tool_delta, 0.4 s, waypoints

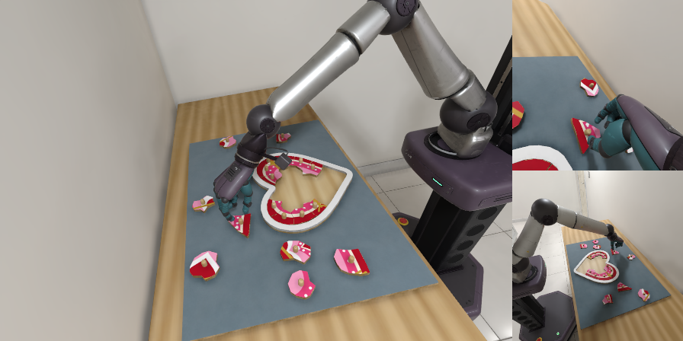R -99 503 436, 0 100 0, -82 0 -58, 14, tips 15 27 124, 15 67 126, 6 44 74, -10 40 66, -22 39 59. Base. Camera 561, -7 64 76, 99 11 0

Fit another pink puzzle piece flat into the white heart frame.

R500500507500499501499t500500500i500500500m500500500r500500499l500500500 B500500500
